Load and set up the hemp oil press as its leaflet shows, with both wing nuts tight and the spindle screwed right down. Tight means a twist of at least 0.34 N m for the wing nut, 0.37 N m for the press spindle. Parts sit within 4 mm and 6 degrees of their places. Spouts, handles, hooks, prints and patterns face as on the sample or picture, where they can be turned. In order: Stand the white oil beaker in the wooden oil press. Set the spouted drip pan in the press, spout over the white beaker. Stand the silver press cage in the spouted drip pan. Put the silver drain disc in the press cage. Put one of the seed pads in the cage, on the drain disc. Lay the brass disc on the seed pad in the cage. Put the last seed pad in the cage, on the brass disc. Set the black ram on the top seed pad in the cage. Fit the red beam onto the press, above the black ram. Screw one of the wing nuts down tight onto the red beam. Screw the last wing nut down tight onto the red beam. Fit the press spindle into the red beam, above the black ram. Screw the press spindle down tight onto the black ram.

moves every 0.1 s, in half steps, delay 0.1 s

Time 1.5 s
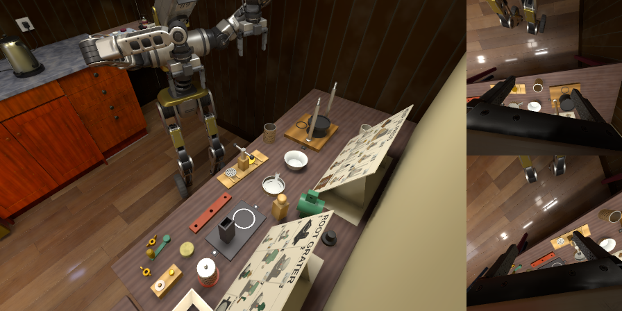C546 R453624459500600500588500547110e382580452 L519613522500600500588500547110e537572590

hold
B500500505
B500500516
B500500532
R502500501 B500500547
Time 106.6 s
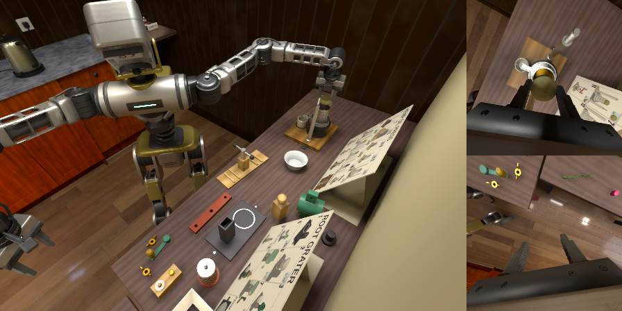C546 R371653308500600500490500400063e326602364 L603655486512597523589500455048e527601495

L500510500
L498504499
hold
hold
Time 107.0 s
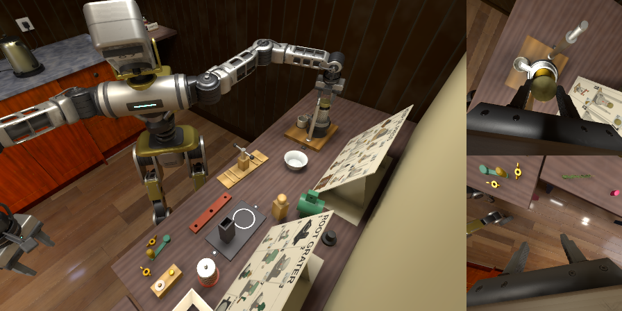C546 R371653308500600500490500400063e326602364 L603659486512596524590500457048e528603495

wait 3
L504506508
L506512514
L507514513
L505512510
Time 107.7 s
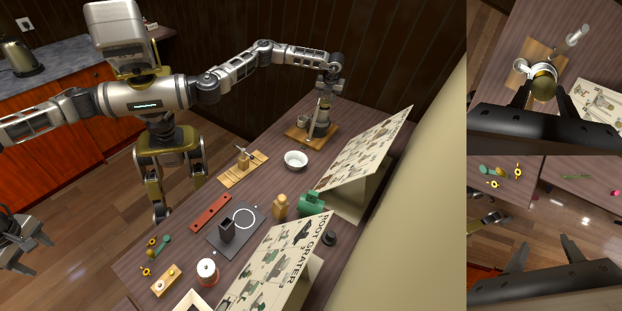C546 R371653308500600500490500400063e326602364 L603660488511597524590500457048e528603495

L503510505
L501508503
L500508500
L500510500
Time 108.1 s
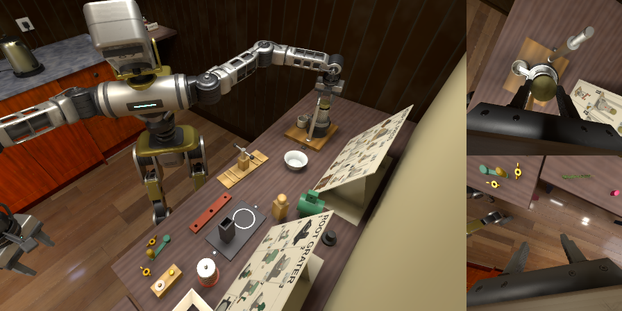C546 R371653308500600500490500400063e326602364 L604662489511597523590500457048e528604495

L500512500
L500510500
L501508498
L501506498
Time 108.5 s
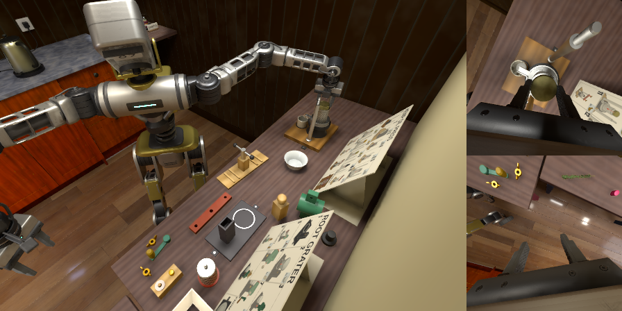C546 R371653308500600500490500400063e326602364 L604665489512596524590500457048e528605495

hold
hold
hold
L500500500501500498513
hold
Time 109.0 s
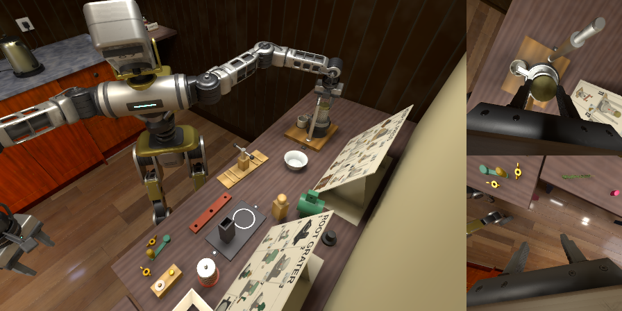C546 R371653308500600500490500400063e326602364 L604666489512597524590500456048e529605495

L499500502500500500500
hold
hold
hold
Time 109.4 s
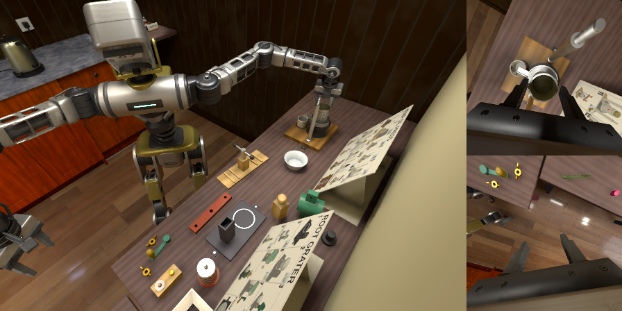C546 R371653308500600500490500400063e326602364 L604666489512596524590499456061e528605495

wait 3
L497472495499508502500e497498503
L495444490499516504500
L482440477498522506500
L467450460498528506497
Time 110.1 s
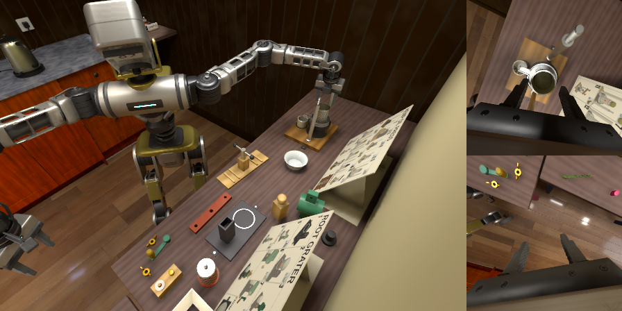C546 R371653308500600500490500400063e326602364 L604660488512597522587500451061e528604496

L451470436496532505500
L436490417496532505500e477494520
L427504406498532506500e482506517
L424510402498532506500
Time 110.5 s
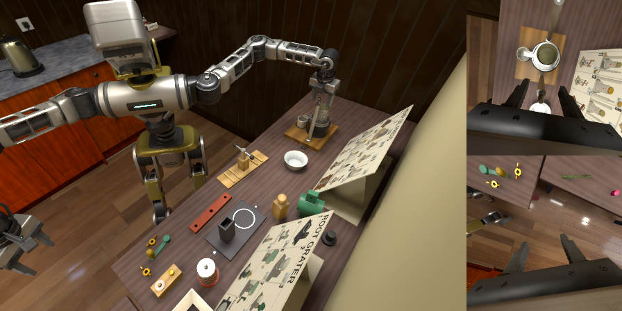C546 R371653308500600500490500400063e326603364 L593652475513598518573502432058e523600500

L425514401496532507500
L423514398496532507497
L423514398496532505500
L425514399497532503500e523510482
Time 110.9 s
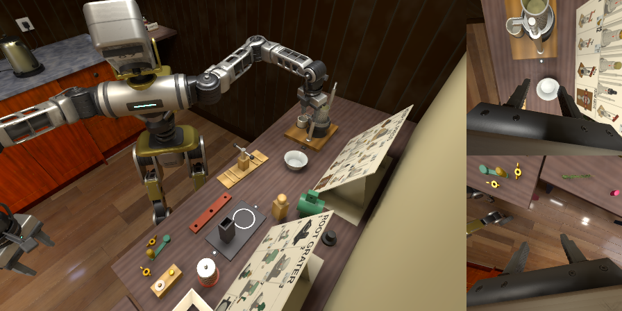C546 R371653308500600500490500400063e326602364 L574655450513598512551504414055e522600501

L431512399497532503500e535516469
L441512395497532503500
L463512392497532503500
L487512389497534503500
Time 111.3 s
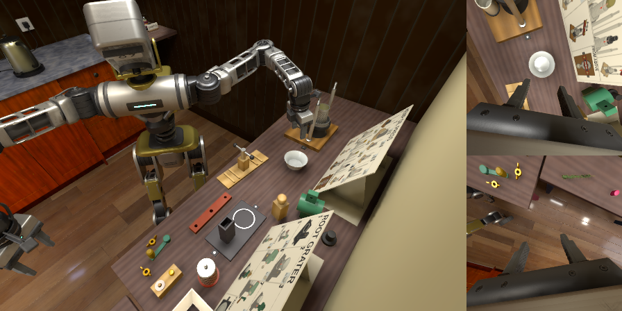C546 R371653308500600500490500400063e326602364 L561657430514599508532503405055e529602494

L512512384497534501500
L529512381496532501497e556530404
L536512381496532501500
L538510380498532499500
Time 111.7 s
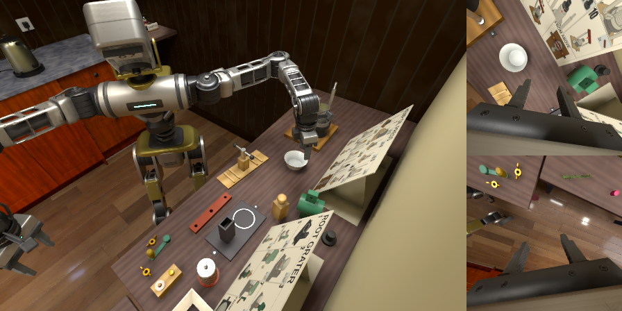C546 R371653308500600500490500400063e326602364 L563660401514599501504501400052e542607475

L540512381498532499500
L540512381497534497500
L542510381497534497500
L540512381497532497497
